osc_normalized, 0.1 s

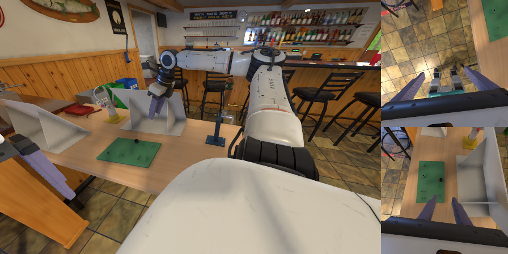R 482 -500 1103, 41 5 -91, 9 -100 -1, 48. L 372 -32 1157, 0 0 -100, 0 -100 0, 128. Base. Head -66 34. Camera 106 -81 1394, 34 -75 -57, -91 -41 0

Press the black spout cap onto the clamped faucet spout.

[0.088, 0.032, -0.093, 0.008, -0.104, 0.011, 0.25, 0.000, 0.000, 0.000, 0.000, 0.000, 0.000, -1.00, 0.000, 0.000, 0.000, 0.000, 0.000]
